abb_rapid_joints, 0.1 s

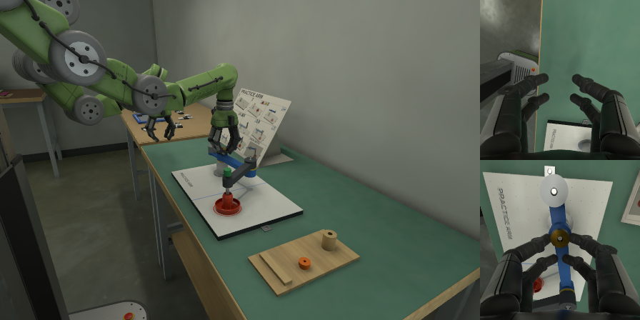R joints -33 41 7 52 136 125 154, 559 110 117, 0 0 -100, 97 26 0, 24, tips 18 -20 147, 18 21 147, -18 10 144, -18 -11 144. L joints 34 -22 45 90 118 149 -78, 353 386 99, -1 1 -100, 95 30 -1, 36, tips 18 26 146, 18 -26 146, -18 -26 147, -18 26 147. Torso joints 826. Base. Camera 311 -795 461, 30 88 -38, 95 -31 2
T_ROB_R: MoveAbsJ [-32.5,41.4,6.6,52.4,136.4,125.0,153.7], vmax, fine, tool0;
T_ROB_R: g_MoveTo 24.5;
T_ROB_R: Set_thumb [18.5,-19.5,147.0];
T_ROB_R: Set_index [18.4,21.0,147.4];
T_ROB_R: Set_middle [-18.4,10.2,143.8];
T_ROB_R: Set_ring [-18.4,-11.0,143.8];
T_ROB_L: MoveAbsJ [34.3,-22.2,45.0,90.3,118.5,149.0,-78.1], vmax, fine, tool0;
T_ROB_L: g_MoveTo 35.7;
T_ROB_L: Set_thumb [18.4,25.9,146.4];
T_ROB_L: Set_index [18.4,-25.8,146.5];
T_ROB_L: Set_middle [-18.4,-25.6,146.5];
T_ROB_L: Set_ring [-18.4,25.6,146.6];
Set_torso [825.8];
Set_base [0.0,0.0,0.0];

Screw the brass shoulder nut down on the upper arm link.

T_ROB_R: MoveAbsJ [-32.7,41.1,6.3,53.2,136.2,125.4,160.6], vmax, fine, tool0;
T_ROB_R: g_MoveTo 26.5;
T_ROB_R: Set_thumb [18.5,-21.5,146.0];
T_ROB_R: Set_index [18.4,21.3,146.9];
T_ROB_R: Set_middle [-18.4,12.2,143.8];
T_ROB_R: Set_ring [-18.4,-13.0,143.8];
T_ROB_L: MoveAbsJ [34.3,-22.2,45.0,90.3,118.5,149.0,-78.0], vmax, fine, tool0;
T_ROB_L: Set_thumb [18.4,25.1,146.3];
T_ROB_L: Set_index [18.4,-26.1,146.4];
T_ROB_L: Set_middle [-18.4,-25.4,146.4];
T_ROB_L: Set_ring [-18.4,25.5,146.7];
Set_base [0.1,0.0,0.0];
